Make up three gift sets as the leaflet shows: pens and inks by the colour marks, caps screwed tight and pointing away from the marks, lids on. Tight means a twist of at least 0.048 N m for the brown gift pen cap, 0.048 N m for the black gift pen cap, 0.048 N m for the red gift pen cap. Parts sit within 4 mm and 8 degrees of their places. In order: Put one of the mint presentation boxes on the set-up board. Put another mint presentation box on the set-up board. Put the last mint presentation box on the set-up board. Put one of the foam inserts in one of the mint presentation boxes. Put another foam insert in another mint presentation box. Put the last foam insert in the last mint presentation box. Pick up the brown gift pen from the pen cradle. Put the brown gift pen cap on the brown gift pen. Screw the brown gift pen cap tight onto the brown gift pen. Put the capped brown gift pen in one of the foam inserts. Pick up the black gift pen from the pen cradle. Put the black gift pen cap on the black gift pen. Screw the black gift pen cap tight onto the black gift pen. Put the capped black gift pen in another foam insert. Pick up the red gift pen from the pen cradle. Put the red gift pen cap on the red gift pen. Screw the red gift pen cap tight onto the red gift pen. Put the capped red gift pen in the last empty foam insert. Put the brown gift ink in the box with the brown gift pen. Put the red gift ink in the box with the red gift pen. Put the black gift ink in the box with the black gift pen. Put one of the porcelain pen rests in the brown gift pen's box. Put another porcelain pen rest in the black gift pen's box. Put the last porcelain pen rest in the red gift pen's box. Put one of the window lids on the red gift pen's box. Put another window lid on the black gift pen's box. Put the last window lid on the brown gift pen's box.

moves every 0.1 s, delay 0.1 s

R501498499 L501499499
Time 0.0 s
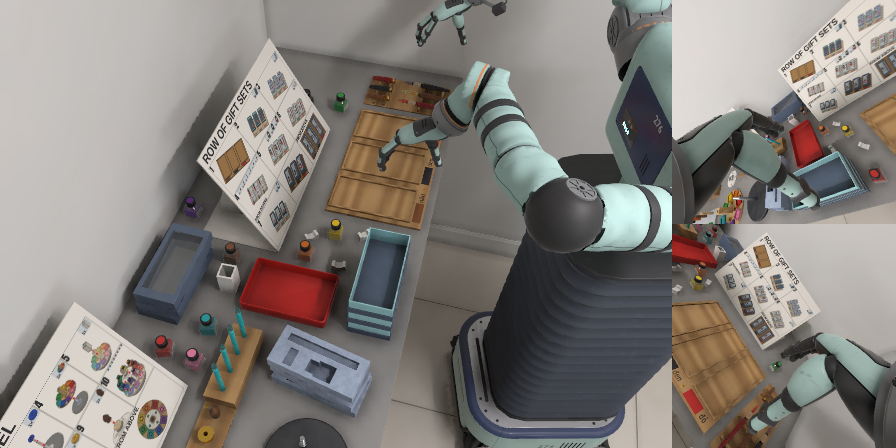C553 R565716545500600500400500500080t513490603i518589604m503590605e638618546 L538702437500600500600500500081t513510603i518411604m503410605e574648363

R501501499e498503500 L501501499
R501508499e499510501 L501508499e499505501
R501515499e498517500 L501516499e498510501
R500521499e499523503 L500522499e497516501
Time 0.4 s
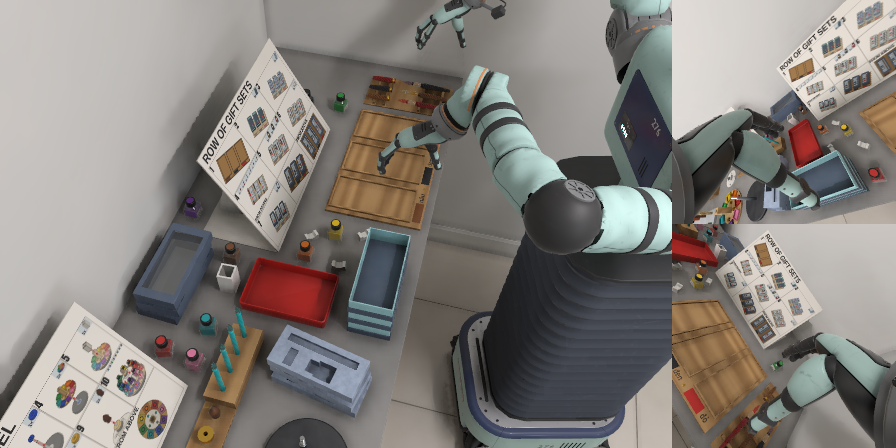C553 R565719545500600500400500500080t513490603i518589604m503590605e638620547 L538705437500600500600500500081t513510603i518411604m503410605e574649363

R500526499e501530510 L500526498e495519501
R501524498e501528508 L500524499e495519500
R502519498e499521501 L501519499500500499500e496517501
R502516499e498517497 L502515499e496515500
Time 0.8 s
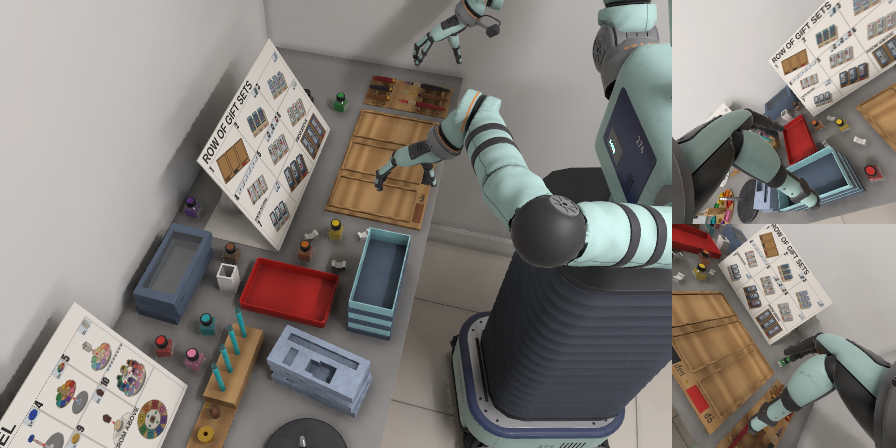C553 R565730545500600500400500500080t513490603i518589604m503590605e638632550 L537717437500600500600500500081t513510603i518411604m503410605e572657364

R502517499e498519499 L502516499e496515501
R502517499e499520500 L502518499e496515501
R501516499e499518498 L502516499500500501500e496514501
R502511499e497512489 L502511499e497511500
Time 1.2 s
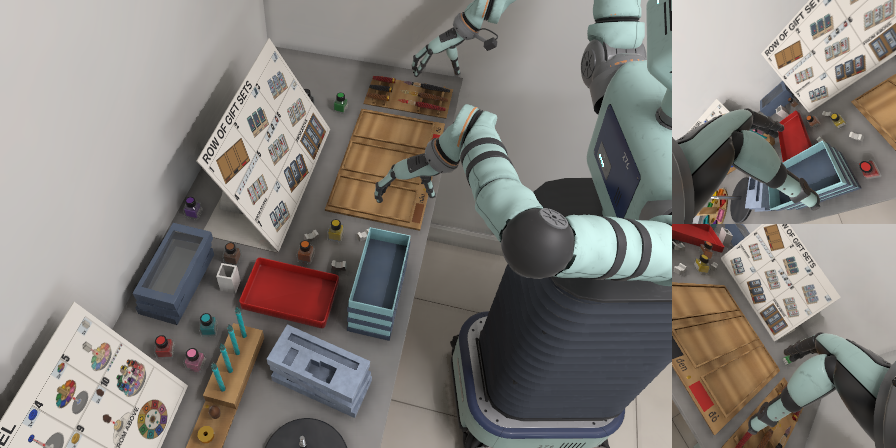C553 R565739545500600500400500500080t513490603i518589604m503590605e638640550 L537725437501600500600499500081t513510603i518411604m503410605e571663364

Re497503487 Le500503500
hold
hold
L503499499
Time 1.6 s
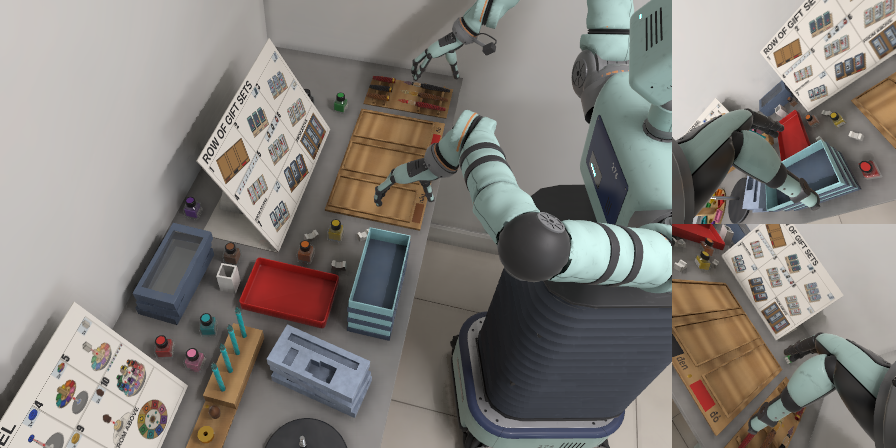C553 R565740545500600500400500500080t513490603i518589604m503590605e638642545 L537727437500600500600500500081t513510603i518411604m503410605e570665364

hold
hold
L500493499
L500483499
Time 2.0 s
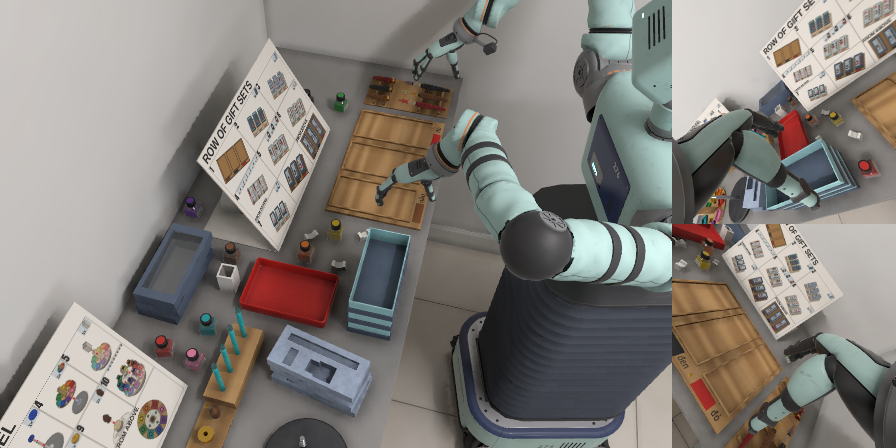C553 R565741545500600500400500500080t513490603i518589604m503590605e638643546 L538726437500600500600500500081t513510603i518411604m503410605e571664364

L501468499
L502453499
L502447499
L501447499
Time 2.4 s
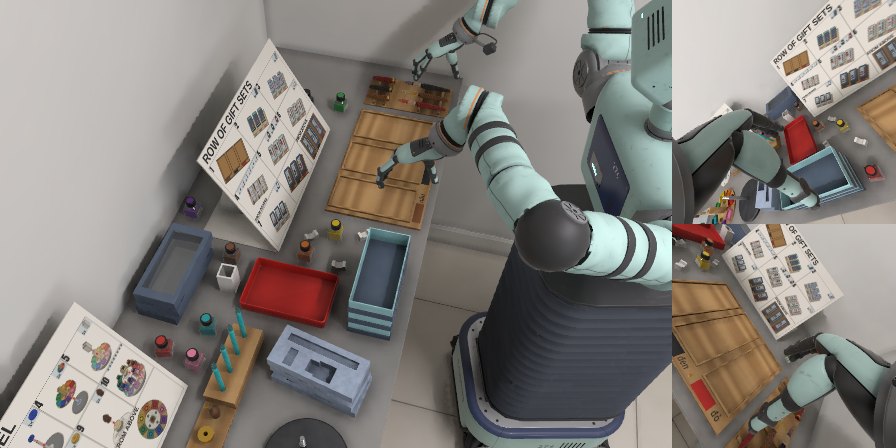C553 R565741545500600500400500500080t513490603i518589604m503590605e638643546 L538711437500600500600500500081t513510603i518411604m503410605e574658363

L500458499
L501472499
L501485499
L501494498
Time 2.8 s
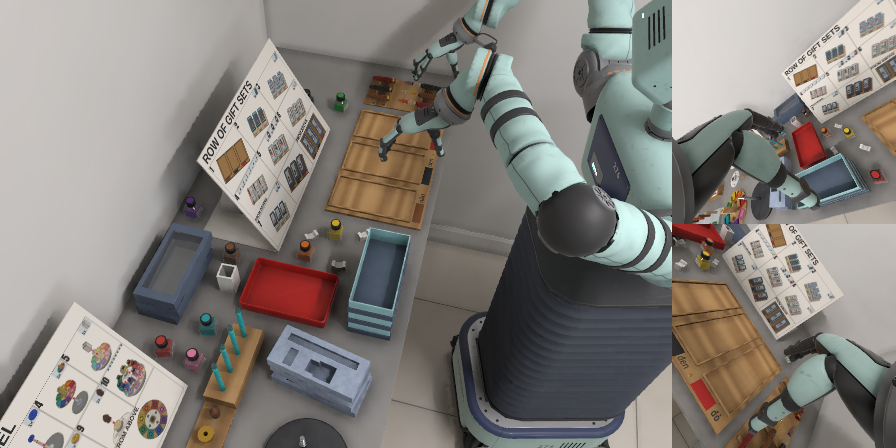C553 R565741545500600500400500500080t513490603i518589604m503590605e638643546 L538695437500600500600500500081t513510603i518411604m503410605e579650363

hold
hold
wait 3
L502498498
hold
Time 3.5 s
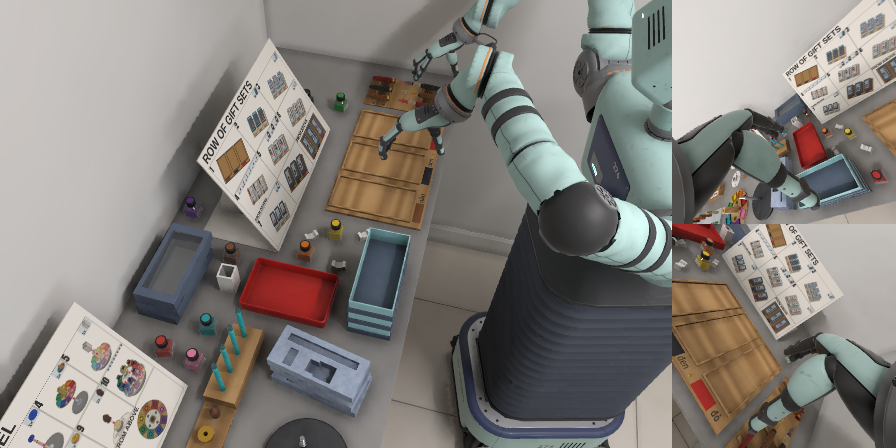C553 R565741545500600500400500500080t513490603i518589604m503590605e638643546 L538694437500600500600500500081t513510603i518411604m503410605e580650363

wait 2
Ri500501500
Rt500495498i500506497m500503498
Rt500488494i500513493m500510495
Rt498484490i500517489m500513492
Rt498485489i500517488m500517488
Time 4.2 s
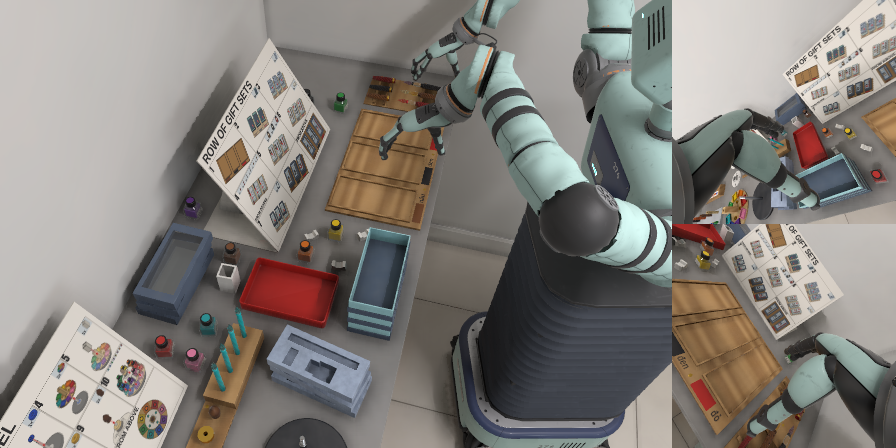C553 R565741545500600500400500500080t513485602i518592603m503593603e638643546 L538694436500600500600500500081t513510603i518411604m503410605e580650363

Rt500490491i500512490
Ri500509492m500508493
Rt501497497i500506494
Ri500502497
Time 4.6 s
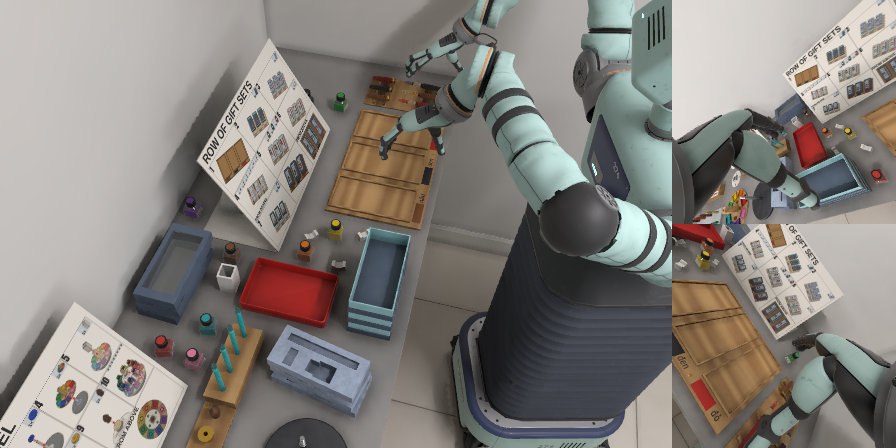C553 R565741545500600500400500500080t512470590i518608593m503609592e638643546 L538694436500600500600500500081t513510603i518411604m503410605e580650363

B502502501
B508511503
B518523506
B526533508
